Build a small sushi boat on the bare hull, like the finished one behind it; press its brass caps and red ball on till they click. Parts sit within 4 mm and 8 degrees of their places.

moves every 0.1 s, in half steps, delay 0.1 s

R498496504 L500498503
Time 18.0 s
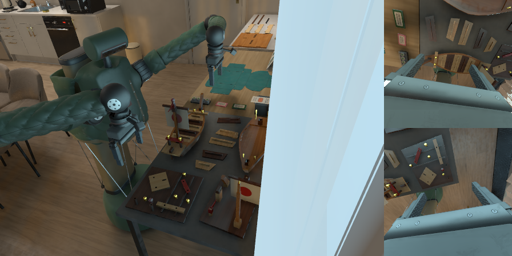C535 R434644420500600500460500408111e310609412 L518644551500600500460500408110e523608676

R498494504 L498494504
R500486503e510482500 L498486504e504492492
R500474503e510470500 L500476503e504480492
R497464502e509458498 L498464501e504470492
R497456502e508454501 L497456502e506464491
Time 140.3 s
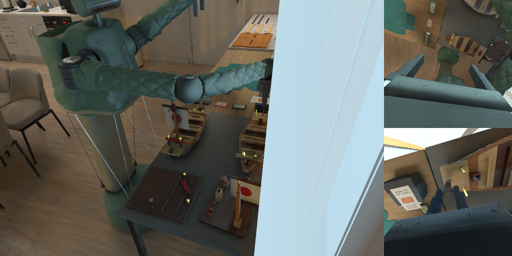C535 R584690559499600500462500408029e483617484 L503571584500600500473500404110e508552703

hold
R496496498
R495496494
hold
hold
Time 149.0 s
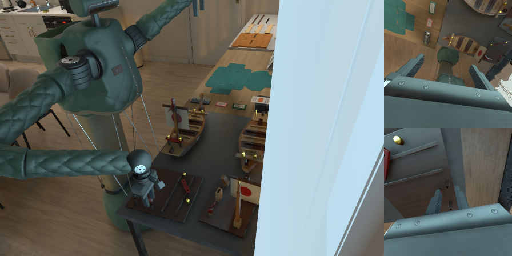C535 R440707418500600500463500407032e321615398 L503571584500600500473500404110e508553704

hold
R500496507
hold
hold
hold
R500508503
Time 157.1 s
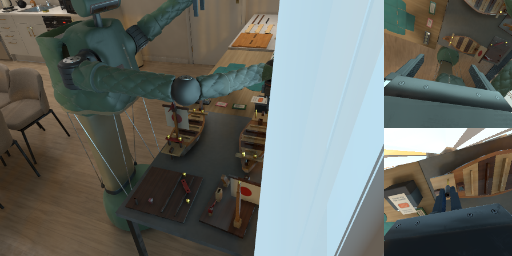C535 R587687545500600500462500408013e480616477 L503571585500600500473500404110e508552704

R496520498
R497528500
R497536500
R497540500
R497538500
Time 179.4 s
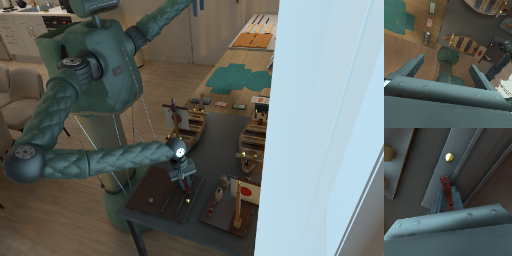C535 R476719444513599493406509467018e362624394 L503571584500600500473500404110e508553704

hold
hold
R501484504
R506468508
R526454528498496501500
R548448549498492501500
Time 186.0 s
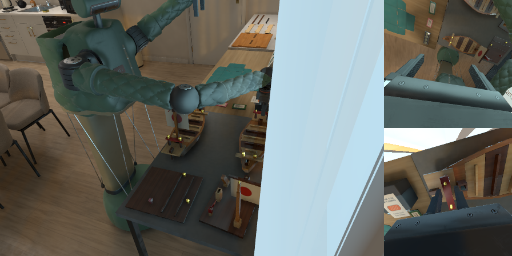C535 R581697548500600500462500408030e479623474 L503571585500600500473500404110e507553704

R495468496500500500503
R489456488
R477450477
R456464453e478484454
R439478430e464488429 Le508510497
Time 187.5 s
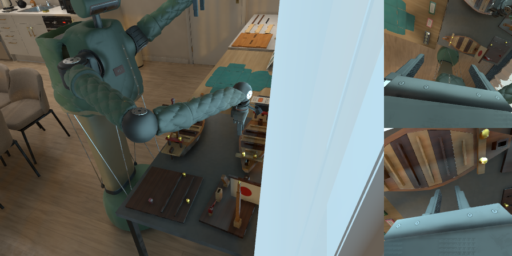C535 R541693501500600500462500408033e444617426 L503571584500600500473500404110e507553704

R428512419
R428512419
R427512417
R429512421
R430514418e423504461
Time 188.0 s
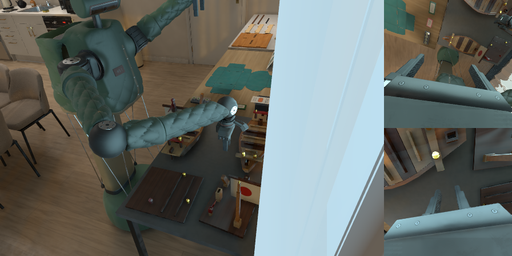C535 R522697479500600500462500407033e421618411 L503571585500600500473500404110e507553704

R429512421e423502465
R429512421e420506468
R429514421e420504471
R428512419
R431512422
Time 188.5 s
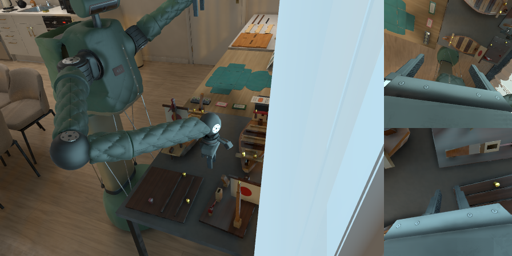C535 R503701457500600500462500407033e396618400 L503571584500600500473500404110e508553704

R428512419
R431514422
R432516424
R434518427e434500492
R446522438
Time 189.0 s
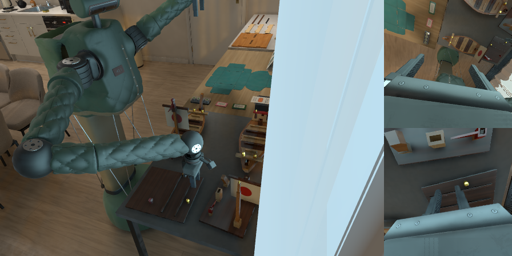C535 R485705435500600500462500407033e371619395 L503571584500600500473500404110e508553704

R459524456
R475524474
R489516488
hold
hold
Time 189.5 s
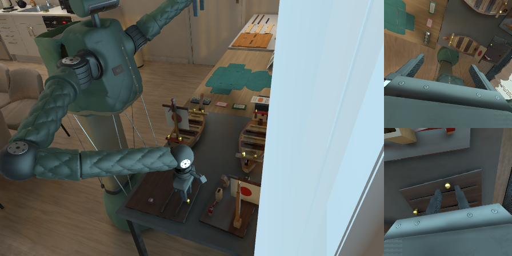C535 R477712426500600500462500407033e360619394 L503571584500600500473500404110e508553704

R500496503
hold
hold
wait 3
R499496506
R500496507
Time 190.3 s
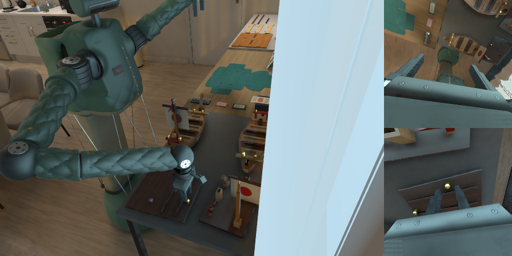C535 R477712426500600500462500408033e360620394 L503571584500600500473500404110e508553704

hold
hold
hold
R498508501
R498518501
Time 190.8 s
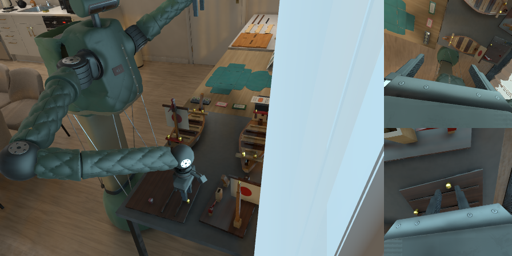C535 R477712427500600500462500408033e360620394 L503571584500600500473500404110e508553704

R498528501
R501532502
R501526502
R500516503
R497506502
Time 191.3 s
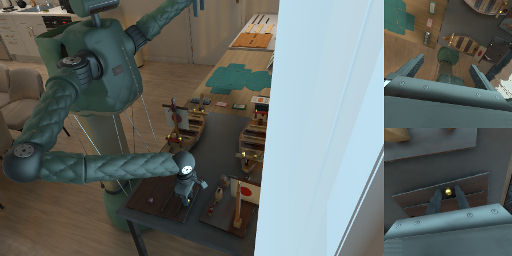C535 R477720426500600500462500407033e362622394 L503571584500600500473500404110e508553704

hold
R500496503499500498467
hold
R500496503500500500500
hold
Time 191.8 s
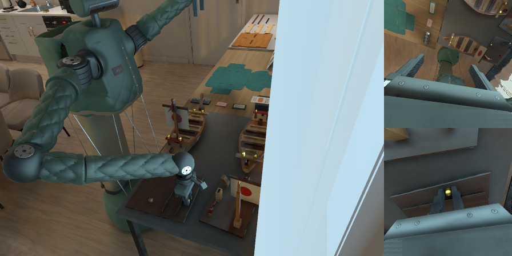C535 R477721427500600500462500408015e362623394 L503571584500600500473500404110e508553704

hold
hold
R498484501
R501470504
R516454521e528488501
R534446542e552486503
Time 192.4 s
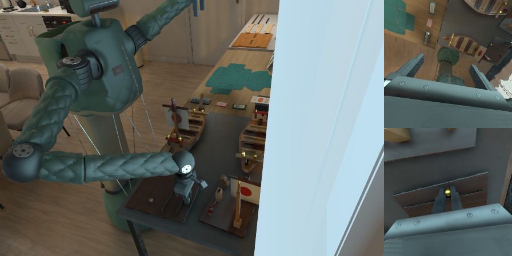C535 R477718427500600500462500408014e362622394 L503571584500600500473500404110e508553704

R553450560e572490505
R562462571
R568470576
R569474578
R569476581
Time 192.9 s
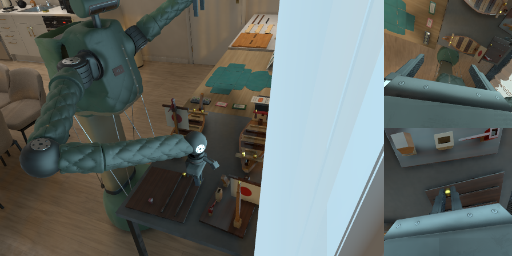C535 R492707442500600500462500408014e378619396 L503571584500600500473500404110e508553704

R568480579e605500528
R571478579
R571478579
R568480579
R571480579
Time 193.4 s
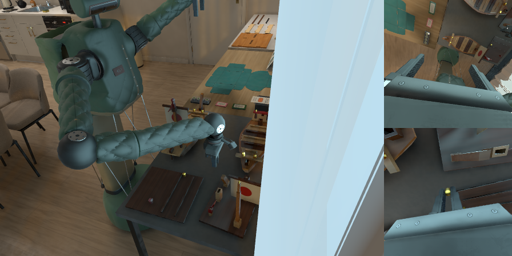C535 R511702463500600500462500408014e403619402 L503571584500600500473500404110e508553704

R568480576e596502547
R567480578e593496550
R568478576
R567480575
R569478578
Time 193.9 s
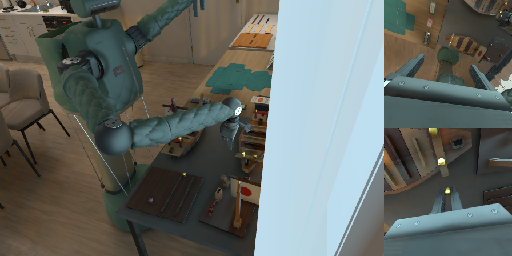C535 R530698484500600500462500408014e427618414 L503571584500600500473500404110e507553704

R569478578
R568478576
R567478577
R567480575
R566480573e576496580
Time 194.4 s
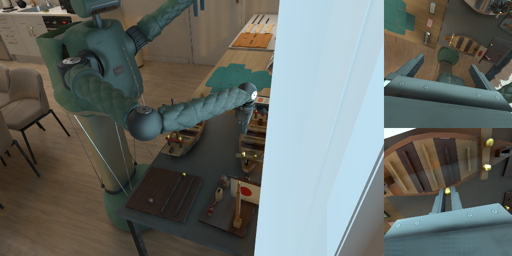C535 R550693505500600500462500408014e449618431 L503571585500600500473500404110e507553704

R567478575e571496584
R568476576
R568480576
R565484576
R566482573
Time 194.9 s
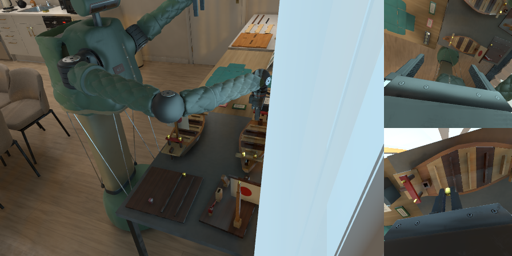C535 R569688526500600500462500408014e467616453 L503571585500600500473500404110e508552704

R565486572
R553496560
R542502548
R522510526
R508512511500500497500
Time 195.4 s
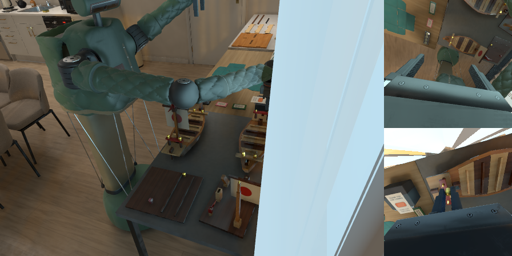C535 R585686544500600500462500408014e479617475 L503571585500600500473500404110e508552704

hold
R499500498
hold
hold
hold
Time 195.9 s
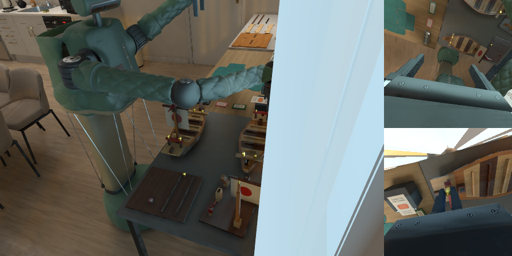C535 R587689545501600500462500407014e480618477 L503571584500600500473500404110e508552704

hold
R495496496
R494496495
hold
R496496498
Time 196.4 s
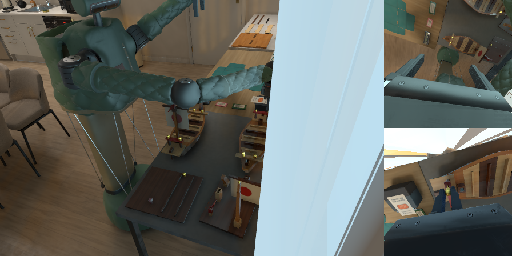C535 R587689545501600500462500407014e480618477 L503571585500600500473500404110e508552704

hold
hold
hold
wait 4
R498504501
R498510501498500501500
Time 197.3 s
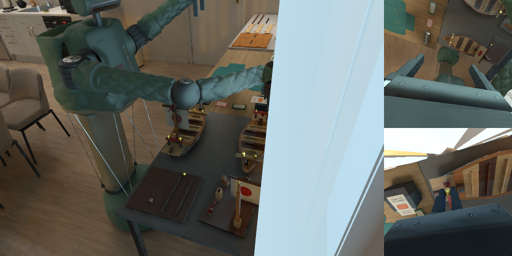C535 R587689545501600500462500407014e480618476 L503571585500600500473500404110e508552704

R498514501
R497512500500500500500
R496512498
R496510498
R496506498
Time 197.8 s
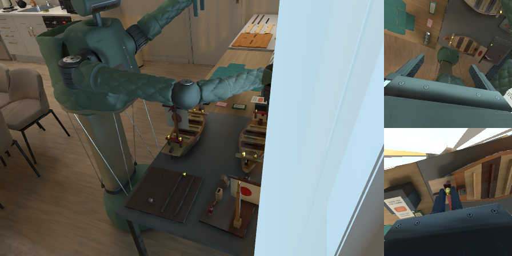C535 R587693545500600499462500407014e480620478 L503571585500600500473500404110e508552704

hold
hold
hold
R497496500500500500513
hold
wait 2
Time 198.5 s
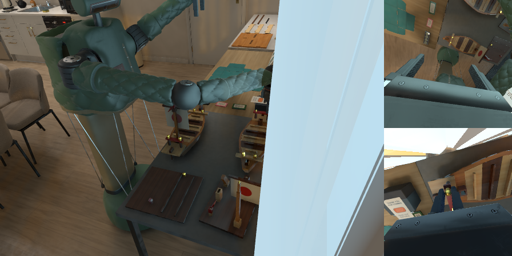C535 R587694545500600499462500407028e480621478 L503571585500600500473500404110e508552704

R497492500
R497482500
R496476498
R496478498
R497484500
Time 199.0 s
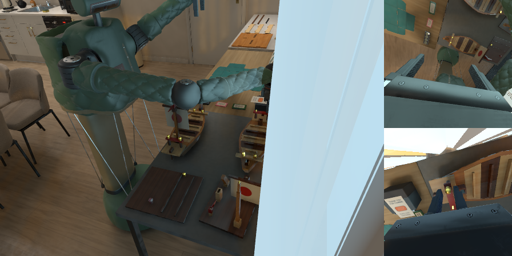C535 R587691545500600499462500407027e480619477 L503571585500600500473500404110e508552704

R497490500
hold
R496496498500500500473
hold
hold
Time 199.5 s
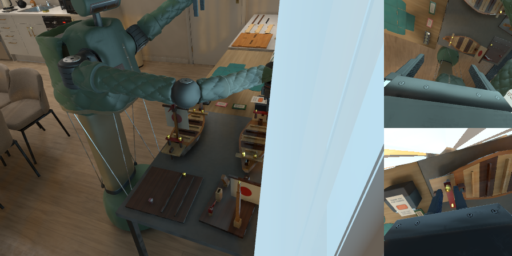C535 R587689545500600499462499407027e480618477 L503571585500600500473500404110e508552704

hold
hold
R499500498
R499502498
R497504500
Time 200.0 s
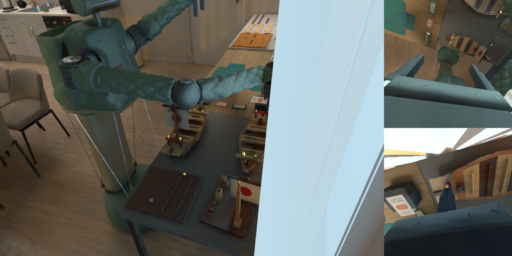C535 R587689545500600499462499407000e480618477 L503571585500600500473500404110e508552704

R497502500
R497500500
hold
hold
R497508500
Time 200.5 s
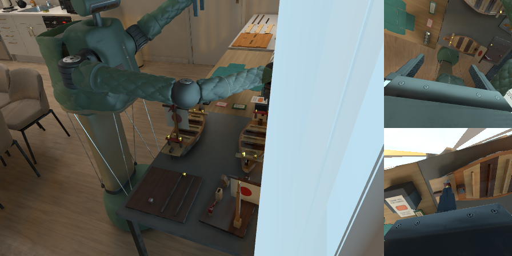C535 R587690545500600499462499407000e480619478 L503571585500600500473500404110e508552704

R494514499
R494520499
R497524500
R497526500
hold
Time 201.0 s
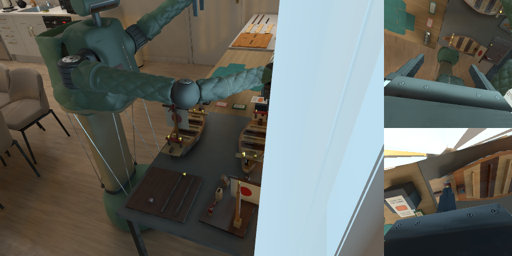C535 R587690545501600499462500407000e480619478 L502571585500600500473500404110e508552704

hold
R497512500
R495498496500500500533
R487478487
R477462470
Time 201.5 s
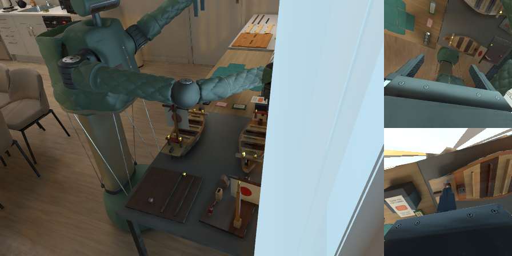C535 R587690545500600499462499407004e480619478 L504571585500600500473500404110e508552704

R458462444502496499500
R442478424502492499500
R437496415500490500500
R441508412498490501500
R442514414500490500500
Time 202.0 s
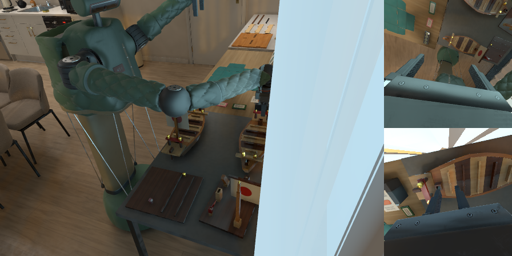C535 R575685527501600500468500405034e471615459 L502571584500600500473500404110e508552704

R441516412501488502500
R437516414501488502500
R436514416500488500500
R431514416498488501500
R427514420498488501500
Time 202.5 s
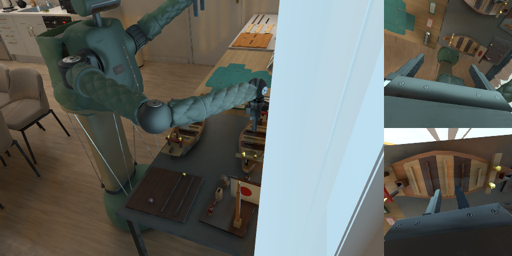C535 R559690504501600500478500402034e454617437 L503571585500600500473500404110e508552704

R423514428501488502500
R419514433501488502500e436506446
R416516439500488500500
R412516444500488500500
R408516449501488502500
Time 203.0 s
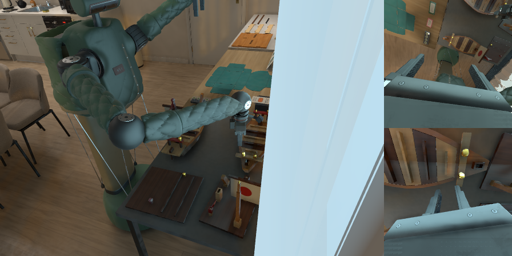C535 R537695485501600500490500401034e434617419 L503571585500600500473500404110e508552705

R405516454501488502500
R400516461500488500500
R400514468500488500500
R397514470498488501500e423502465
R399514474500488503500e427498470
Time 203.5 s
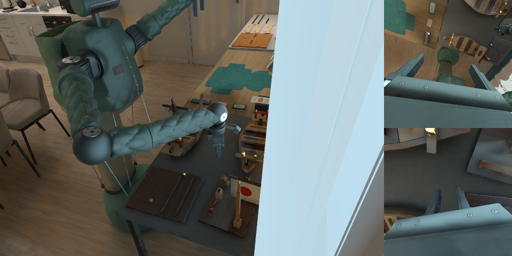C535 R511700474501600500501500400034e410619405 L503571584500600500473500404110e508552705

R399514476501490502500
R399516476500490500500
R399518476500490500500
R406520479500492500500
R418526482500494503500
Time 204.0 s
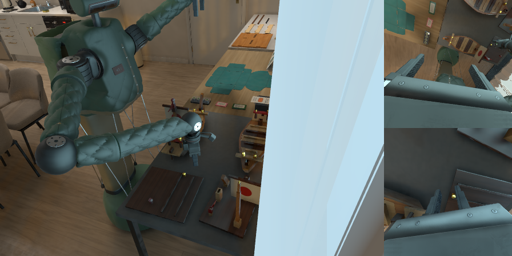C535 R484705468501600500511500401034e386619397 L503571584500600500473500404110e508552705

R442526486500496503500
R464524492
R483518498
R493508500500500500500
R498500501
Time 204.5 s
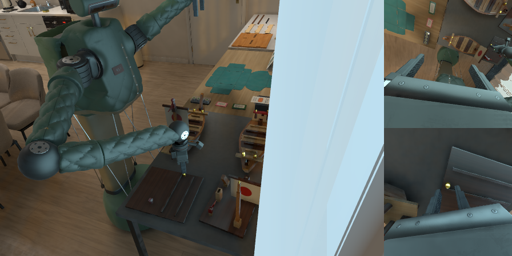C535 R472711465500600500513500401034e374622395 L503571584500600500473500404110e508552704

hold
hold
hold
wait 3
R500498503
R501498504
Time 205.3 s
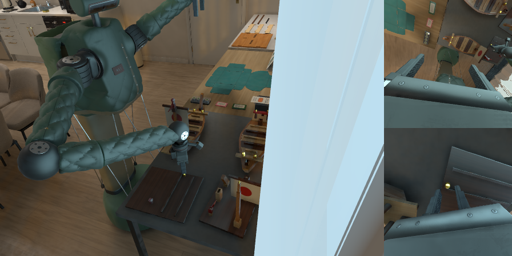C535 R473712465500600500513500401034e373622395 L503571584500600500473500404110e508552704

hold
hold
hold
R497508502
R498520504e514508502
R500530503e517510502
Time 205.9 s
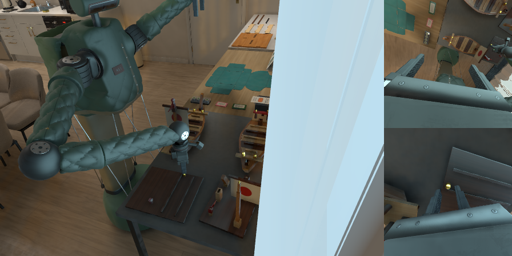C535 R473712465500600500513500401034e374622395 L503571584500600500473500404110e508552704

R500532503e518512504
R497528502
R498516501
R498506501
R500500503
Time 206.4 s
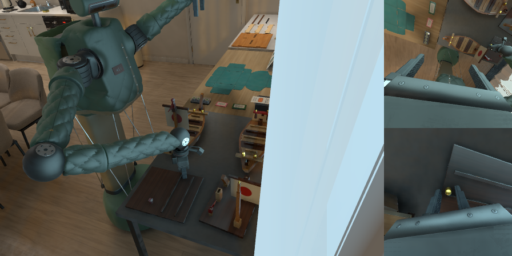C535 R473720465500600500513500401034e376624396 L503571584500600500473500404110e508552704

R500498503500500500467
hold
R498496501
hold
hold
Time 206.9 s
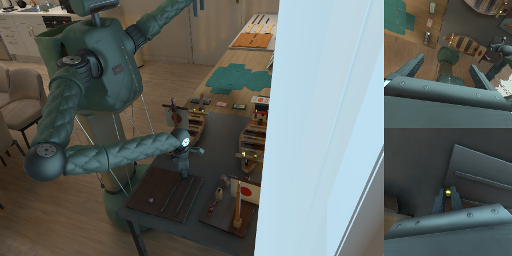C535 R473721465500600500513500401015e376625396 L503571584500600500473500404110e508552704

hold
R500484503
R502470503
R523454510
R547446519
R573450527
